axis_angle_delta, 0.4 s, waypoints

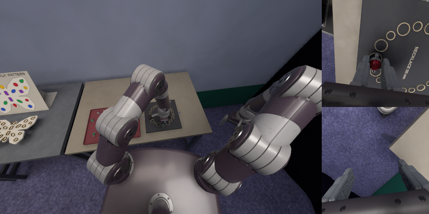R 326 -391 138, 0 1 -100, 43 91 0, 94. L 370 14 47, -1 1 -100, 98 21 0, 27. Base. Camera 13 3 787, 55 4 -83, 7 -100 0

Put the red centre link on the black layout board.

right position: 0.0 0.0 0.0
left position: 0.0 0.0 -1.1; rotation: -0.79 -0.55 0.26 0.1; gripper: 2.2
base: 0.0 0.0 0.0
